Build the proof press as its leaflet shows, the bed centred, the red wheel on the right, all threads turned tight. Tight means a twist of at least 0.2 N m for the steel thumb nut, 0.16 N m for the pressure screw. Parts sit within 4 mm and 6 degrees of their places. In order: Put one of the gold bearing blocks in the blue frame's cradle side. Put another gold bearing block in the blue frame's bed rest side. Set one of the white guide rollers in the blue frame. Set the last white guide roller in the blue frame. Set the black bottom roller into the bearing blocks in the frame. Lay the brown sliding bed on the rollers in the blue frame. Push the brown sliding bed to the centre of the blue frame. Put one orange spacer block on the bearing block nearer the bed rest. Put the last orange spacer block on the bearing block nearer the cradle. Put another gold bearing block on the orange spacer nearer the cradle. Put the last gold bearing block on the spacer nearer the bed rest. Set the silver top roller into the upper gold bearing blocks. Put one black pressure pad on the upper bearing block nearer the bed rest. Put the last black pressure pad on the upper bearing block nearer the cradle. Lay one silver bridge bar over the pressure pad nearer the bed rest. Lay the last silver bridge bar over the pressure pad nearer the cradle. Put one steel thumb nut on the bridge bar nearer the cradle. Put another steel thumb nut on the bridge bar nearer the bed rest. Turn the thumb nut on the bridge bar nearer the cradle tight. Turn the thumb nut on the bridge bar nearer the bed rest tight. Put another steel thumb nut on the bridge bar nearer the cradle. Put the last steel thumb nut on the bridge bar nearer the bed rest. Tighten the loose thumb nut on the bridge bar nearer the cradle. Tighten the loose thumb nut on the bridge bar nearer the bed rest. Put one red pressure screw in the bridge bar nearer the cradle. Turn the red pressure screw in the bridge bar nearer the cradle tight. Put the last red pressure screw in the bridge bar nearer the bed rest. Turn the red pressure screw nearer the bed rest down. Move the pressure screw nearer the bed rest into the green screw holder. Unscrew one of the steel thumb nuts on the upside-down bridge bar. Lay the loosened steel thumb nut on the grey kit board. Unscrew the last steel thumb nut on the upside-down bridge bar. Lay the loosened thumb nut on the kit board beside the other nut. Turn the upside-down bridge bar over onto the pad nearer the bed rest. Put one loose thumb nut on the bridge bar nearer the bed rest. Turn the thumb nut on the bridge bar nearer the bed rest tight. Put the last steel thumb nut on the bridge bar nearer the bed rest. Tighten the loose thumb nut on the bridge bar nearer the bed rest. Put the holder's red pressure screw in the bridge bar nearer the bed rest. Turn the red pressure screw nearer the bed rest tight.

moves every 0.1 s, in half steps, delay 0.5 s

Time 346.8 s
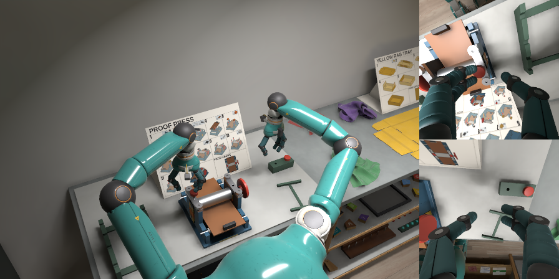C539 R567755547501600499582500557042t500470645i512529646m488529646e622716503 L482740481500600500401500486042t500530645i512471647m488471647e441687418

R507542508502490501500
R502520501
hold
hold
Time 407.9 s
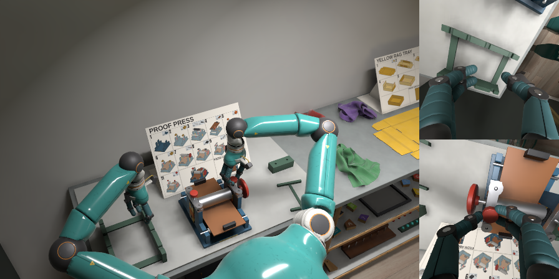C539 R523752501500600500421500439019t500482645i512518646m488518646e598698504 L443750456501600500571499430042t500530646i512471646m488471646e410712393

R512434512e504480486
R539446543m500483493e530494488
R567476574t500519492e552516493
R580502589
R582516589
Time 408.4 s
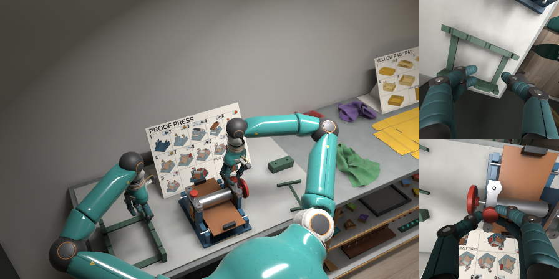C539 R524751501500600500419500441019t500482645i512518646m488518646e598698504 L443750456501600500571499430042t500530646i512471646m488471646e410712393

R580522589t500522490i500484493m500481492
R580524589501500498500t500524489i500481493m500479491
R580524589t500527486i500479491m500477489
R580524589m500477490
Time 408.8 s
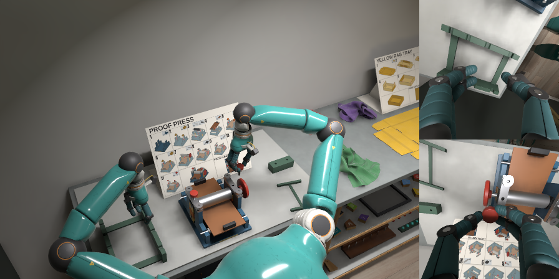C539 R532741510499600500419499441019t500481645i512518646m488518646e605697502 L443750456501600500571499430042t500530646i512471646m488471646e410712393

R576530587e520516496
R573542583e514514498
R562562571
R547580555
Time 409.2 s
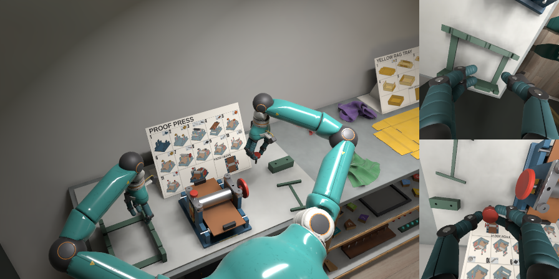C539 R552746533500600499419499441019t500482645i512518646m488518646e618707501 L443750456501600500571499430042t500530646i512471646m488471646e410712393

R527578533500500500500
R508562511
R500536500
hold
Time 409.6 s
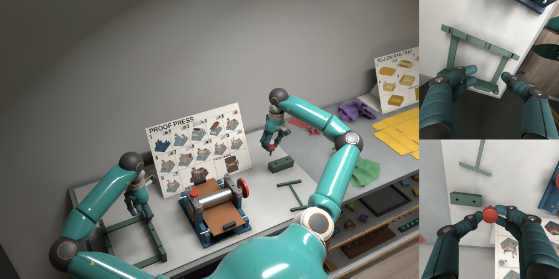C539 R567752550500600499419500441018t500482645i512518646m488518646e621710500 L443750456501600500571499430042t500530646i512471646m488471646e410712393

hold
hold
hold
R500506504
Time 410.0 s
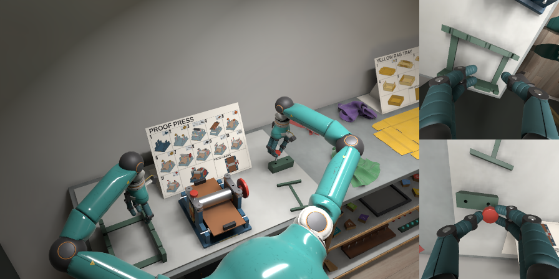C539 R574769557500600499419500441018t500482645i512518646m488518646e623714501 L443750456501600500571499430042t500530646i512471646m488471646e410712393

R502514510500502500500
R501514507
R501510503
R500510500
R500510500
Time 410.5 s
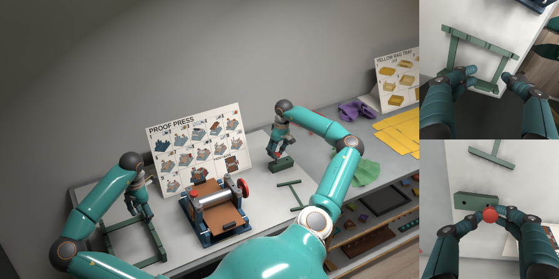C539 R574770557500600500419500441018t500482645i512518646m488518646e623715501 L443750456501600500571499430042t500530646i512471646m488471646e410712393

R500506500t500524489i500481493m500479491
Rt500518492i500486495m500484493
hold
hold
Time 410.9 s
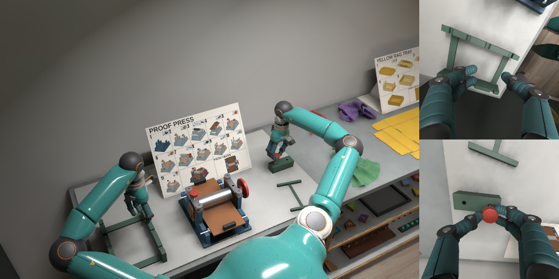C539 R574773559500600500419500442018t500482645i512518646m488518646e623715502 L443750456501600500571499430042t500530646i512471646m488471646e410712393

R500514500
R500530500t500514494i500489496m500487495
R500534500t500505499i500496499m500496499
R499528502t500499500i500501500m500501500
R500516500t500498500i500502500m500502500
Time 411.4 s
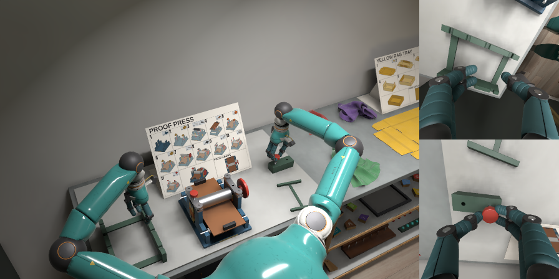C539 R574774559500600500419500442019t500482645i512518646m488518646e623716502 L443750456501600500571499430042t500530646i512471646m488471646e410712393

Rt500497500i500503500m500503500
Rt500497500i500504500m500504500
Rt500491500i500510500m500509500
Rt500493500i500508500
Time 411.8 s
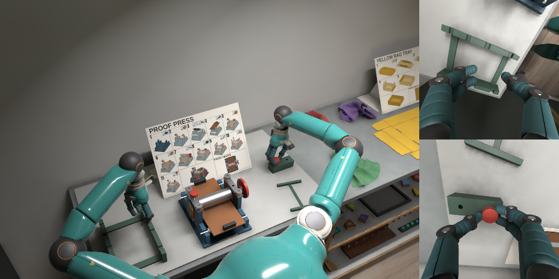C539 R574779559500600500418500442020t500481645i512518646m488518646e623717502 L443750456501600500571499430042t500530646i512471646m488471646e410712393

hold
R500494500t500498500
R498466499
R495432496502502501500t500502500i500497500m500497500
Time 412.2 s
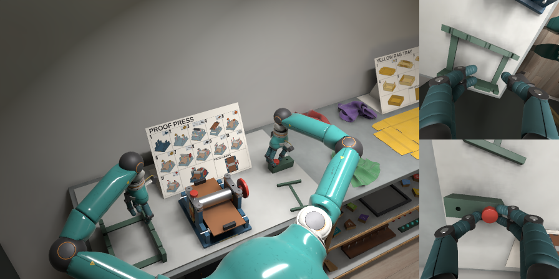C539 R574781559500600500418500442027t500477646i512521646m488521646e623717502 L443750456501600500571499430042t500530646i512471646m488471646e410712393

R480414482500506500500t500506499e494476495
R461412466500508500500t500502500e486470498
R440428449500506500500t500506499i500497500m500496500
R428450437500506500500t500499500i500500501m500500501
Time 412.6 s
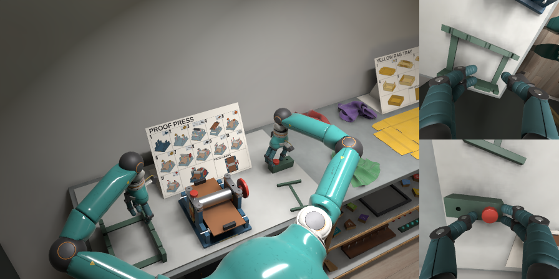C539 R574781559500600500419500442041t500471646i512529646m488529646e623717502 L443750456501600500571499430042t500530646i512471646m488471646e410712393

R420466431500508500500
R417476428498508499500m500501500
R415480427498506499500e461472508
R415482427500506500500
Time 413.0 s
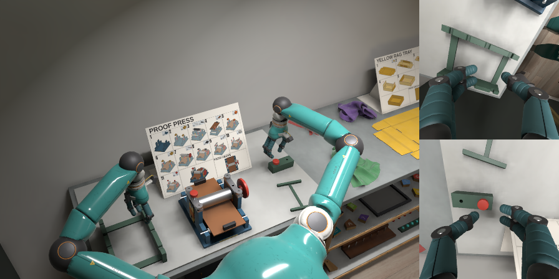C539 R568762553499600500416500446035t500474645i512526646m488526646e621711501 L443750456501600500571499430042t500530646i512471646m488471646e410712393

R415482427499506502500
R415482427499506502500
R414480429499506502500
R420484431500506500500e436466499
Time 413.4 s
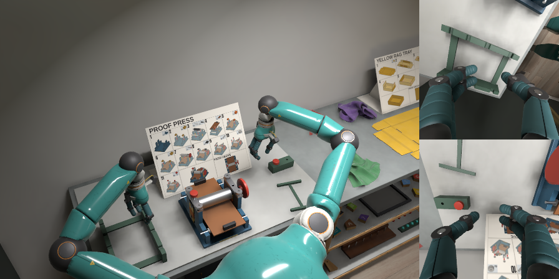C539 R552755540500600500414500450035t500474645i512526647m488526647e616708503 L443750456501600500571499430042t500530646i512471646m488471646e410712393

R439498447500504500500
R459508465499502502500
R481508484
hold
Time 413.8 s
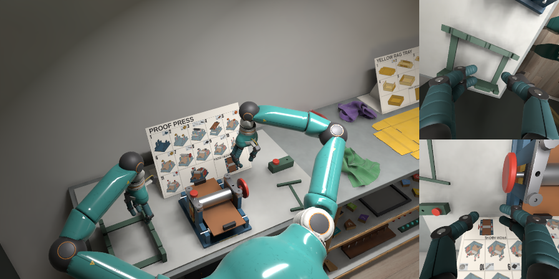C539 R533751523500600501411500454036t500473645i512526647m488526646e605702504 L443750456501600500571499430042t500530646i512471646m488471646e410712393

R500500500
hold
R500502500500504500500
R499514502498516499500
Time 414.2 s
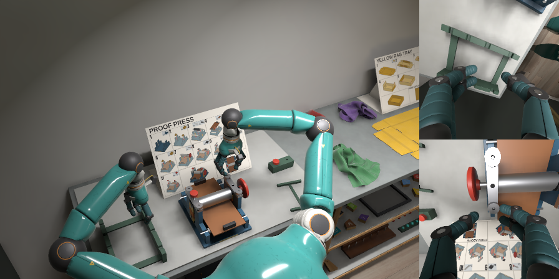C539 R519750511500600501410500456036t500473645i512526647m488526646e594697505 L443750456501600500571499430042t500530646i512471646m488471646e410712393

R499526502498528499500
R500530500500522500500
R500524500500508500500
R500512500
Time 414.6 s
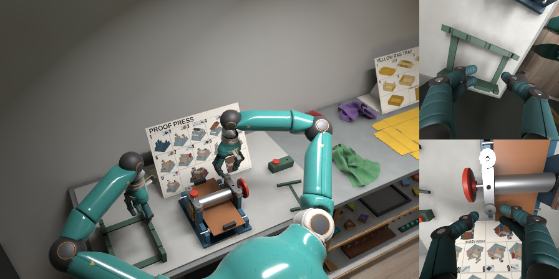C539 R519750511499600500410500457036t500473645i512526647m488526646e593697505 L443750456501600500571499430042t500530646i512471646m488471646e410712393

R500504500500500500500
hold
hold
Rt500503500i500495499m500496500
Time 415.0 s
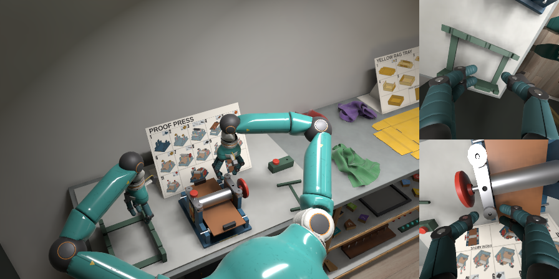C539 R518755511500600500404500471036t500473645i512526647m488526646e593698505 L443750456501600500571499430042t500530646i512471646m488471646e410712393

R499500502t500511500i500487499m500488500
Rt500511500
R499500502i500493500m500493500
Rt500506498i500495499m500494498
Rt500517492i500487495m500487494
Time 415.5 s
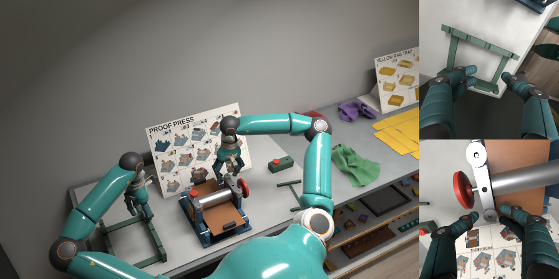C539 R519756511500600500404500471036t500473645i512526647m488526646e593699506 L443750456501600500571499430042t500530646i512471646m488471646e410712393

Rt500526485i500479490m500479490
Rt500526486m500479490
Rt500527486i500478490m500478490
hold
hold
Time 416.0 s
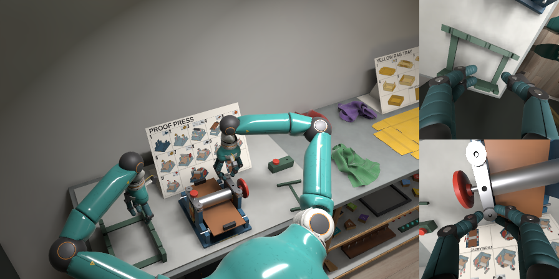C539 R518756511500600500404500471018t500482646i512517647m488517647e593699506 L443750456501600500571499430042t500530646i512471646m488471646e410712393

hold
R500498500500494500500
R499498502500460500500
R499498502500426500500
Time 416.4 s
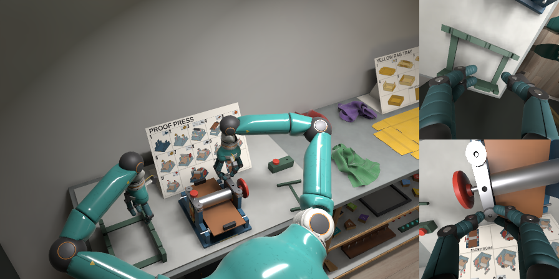C539 R518757511500600500404500471015t500484644i512515646m488516646e593699506 L443750456501600500571499430042t500530646i512471646m488471646e410712393

R497498501501412498500e496506505
R497498501501408498500
R497498501500406500500
R497498501500408500500
R497498501501408498500e496508505
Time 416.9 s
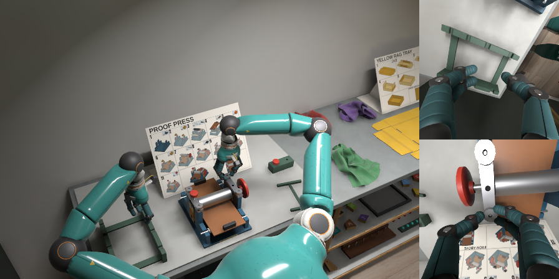C539 R518756511500600499416499445015t500484644i512515646m488516646e593700506 L443750456501600500571499430042t500530646i512471646m488471646e410712393

R497498501501414498500
R498498499500448500500
R500498500500482500500 L500500500
hold
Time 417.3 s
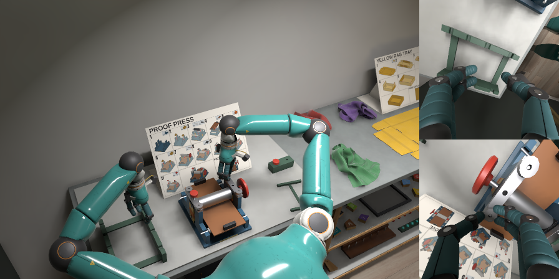C539 R518756512500600499463499407015t500484644i512515646m488516646e593702507 L443750456501600500571499430042t500530646i512471646m488471646e410712393

hold
hold
hold
hold
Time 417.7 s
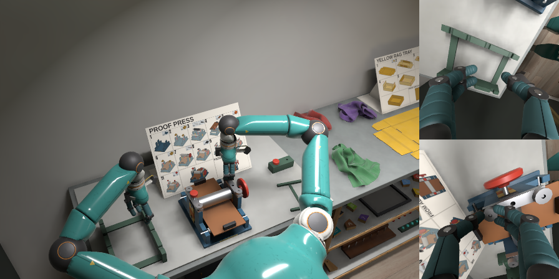C539 R518756512500600500512499401014t500484644i512515646m488516646e592704509 L443750456501600500571499430042t500530646i512471646m488471646e410712393

R500496500
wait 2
R498496499500452500500
R498496499500404500500e498506504
R498496499500386500500
R496496498502386501500
R499496497502386501500
R499496497501386498500e498508504
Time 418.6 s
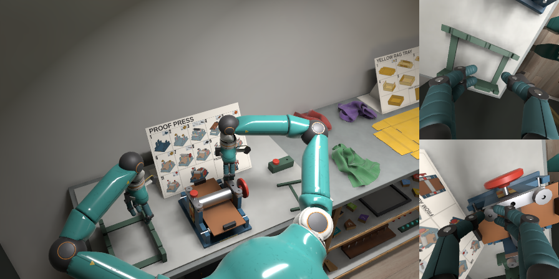C539 R518756512501600500512499401014t500484644i512515646m488516646e592704509 L443750456501600500571499430042t500530646i512471646m488471646e410712393

R499496497501386498500
R499496497500386500500
R501496498500386500500e500510504
R501496498501386498500
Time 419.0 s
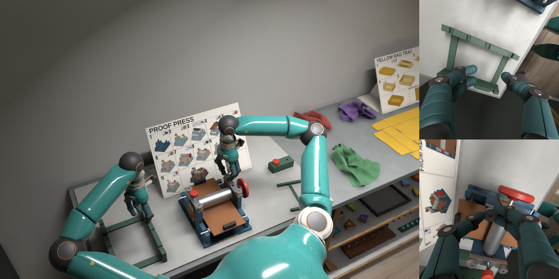C539 R517756512500600500579500439014t500484644i512515646m488516646e592707510 L443750456501600500571499430042t500530646i512471646m488471646e410712393

R501496498501386498500
R501496498500384500500e501510503
R503496499500384500500
R503496499500386500500
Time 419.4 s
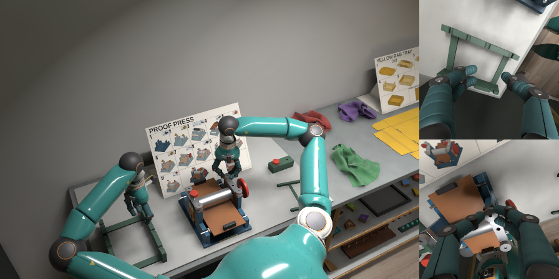C539 R517756511500600500598500521014t500484644i512515646m488516646e591710511 L443750456501600500571499430042t500530646i512471646m488471646e410712393

R503496499501386498500
R503496499501386498500e498508504
R502496501501386498500
R502496501501386498500t500520491i500483493m500483493
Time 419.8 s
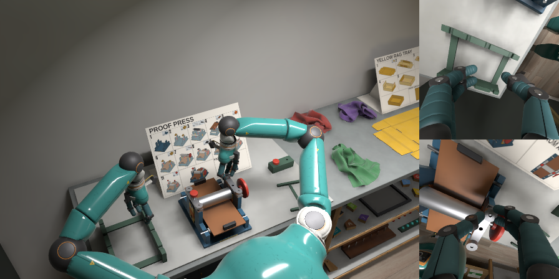C539 R518756511500600500547500588014t500484644i512515646m488516646e591712512 L443750456501600500571499430042t500530646i512471646m488471646e410712393

R502496501499386497500t500507497i500494498m500494498e496508503
R501496503499402497500t500499500i500501500m500501500
R500496500500482500500t500498500i500502500m500502500
R501496498499570502500t500498500i500503500m500503500
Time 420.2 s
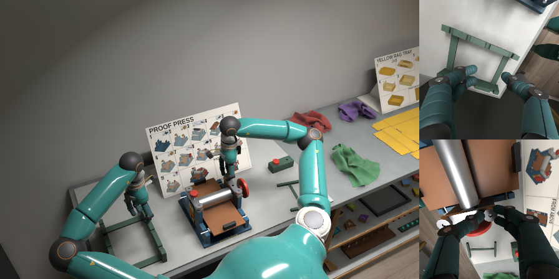C539 R518756511500600500463500593014t500484644i512515646m488516646e591715513 L443750456501600500571499430042t500530646i512471646m488471646e410712393

R501498498499610502500t500497500i500504500m500504500
R498502499500616500500t500494500i500508500m500506500e503484495
R496502498500616500500i500508500
R498500499499618502500t500496500i500505500
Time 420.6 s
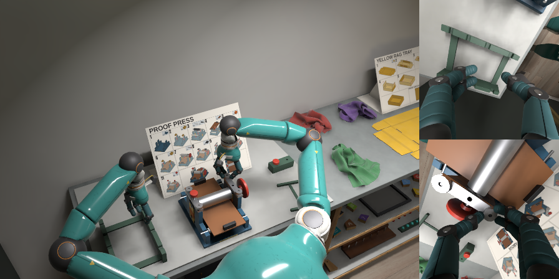C539 R518756511500600500407500536017t500482645i512516646m488517646e590717514 L443750456501600500571499430042t500530646i512471646m488471646e410712393

R498500499499618502500e503486495
R497500501499618502500
R497500501500618500500i500499500
R497500501500616500500e501484494
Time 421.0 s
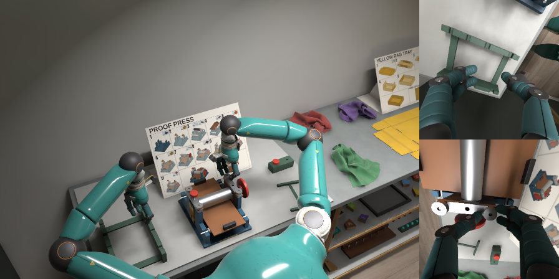C539 R518756511500600500450500587026t500478645i512521646m488522647e591715513 L443750456501600500571499430042t500530646i512471646m488471646e410712393

R499500502499616502500
R499498502501618503500
R499500502500618500500e501484494
R499500502500616500500
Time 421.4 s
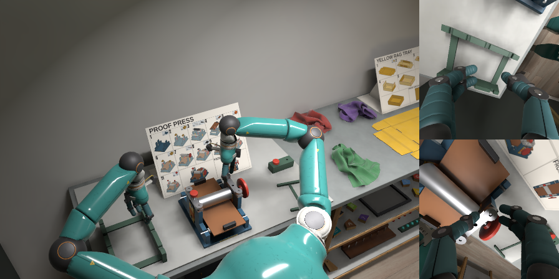C539 R518756511500600500537500593033t500475645i512526646m488525647e591712512 L443750456501600500571499430042t500530646i512471646m488471646e410712393

R501500503500616500500
R501500503499618502500
R501500503501618503500e504482491
R502500501500616500500
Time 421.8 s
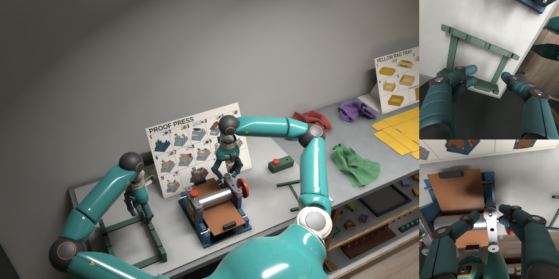C539 R517756511500600500595500530033t500475645i512525646m488525647e591710511 L443750456501600500571499430042t500530646i512471646m488471646e410712393

R503500499500616500500
R502500501499618502500
R502500501499618502500e504484491
R503500499500616500500
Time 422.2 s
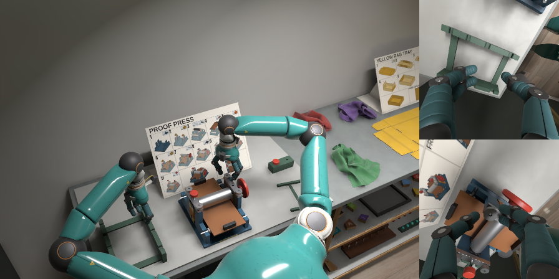C539 R517756511500600500583500444033t500475645i512525646m488525647e591707510 L443750456501600500571499430042t500530646i512471646m488471646e410712393

R503500499500616500500
R503502499500618500500t500503500i500496500m500496500e504484491
R501502498499618502500t500511500i500489500m500489500
R500500496499608502500t500506499i500495499m500495499
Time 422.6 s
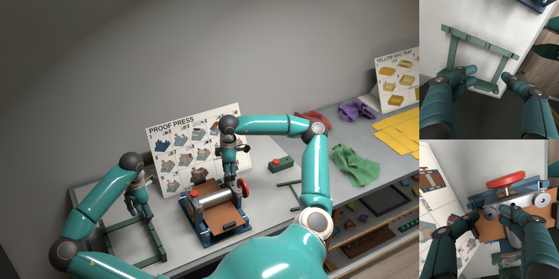C539 R518756512500600500509500400033t500475645i512525646m488525647e592704509 L443750456501600500571499430042t500530646i512471646m488471646e410712393

R501500498500568500500t500501500i500498500m500498500
Rt500501500i500499500m500498500
Rt500512496i500491497m500489497
Rt500522491i500483494m500482493
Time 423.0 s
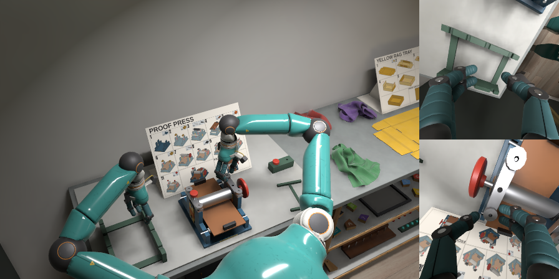C539 R518756512500600500428500431032t500475645i512524646m488524647e593700507 L443750456501600500571499430042t500530646i512471646m488471646e410712393

Rt500523489i500482493m500480492
Rt500517492i500487495m500485494
R500498500500492500500t500517492i500487495
R499498502500450500500
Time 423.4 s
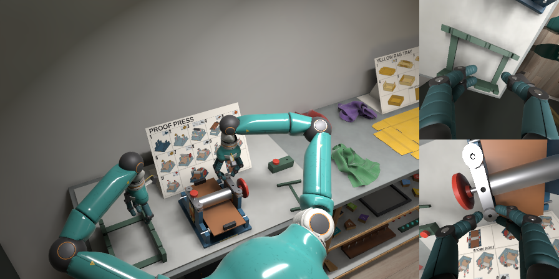C539 R518756511500600500403500476022t500480645i512519646m488519647e593699506 L443750456501600500571499430042t500530646i512471646m488471646e410712393

R499498502500406500500e500508504
R499498502500388500500
R497498501501384498500
R497498501501382498500t500520491i500485494m500483493
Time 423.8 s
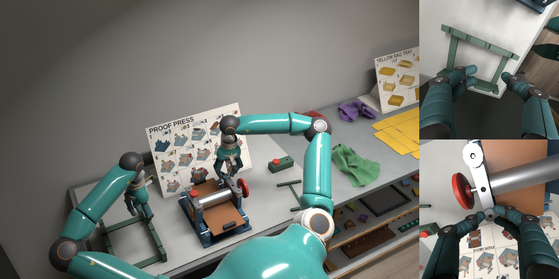C539 R518756511500600500403500476014t500484644i512515645m488516646e593699506 L443750456501600500571499430042t500530646i512471646m488471646e410712393

R497498501500382500500e497510505
R496498500500382500500t500522489i500483493m500481492
R496498498500384500500t500524488i500481492m500480491
R496498498501384498500t500523488
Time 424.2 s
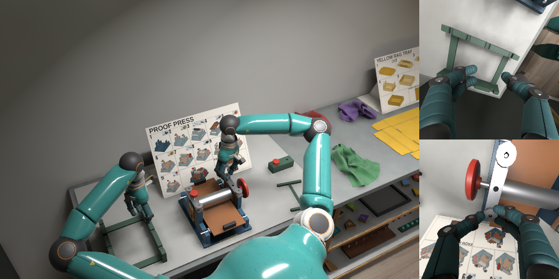C539 R518756512500600500433500426014t500484644i512515645m488516646e593701507 L443750456501600500571499430042t500530646i512471646m488471646e410712393

R496498498501382498500i500482492m500480492e496508505
R497498496500382500500
R499498497500382500500
R499498497501382498500
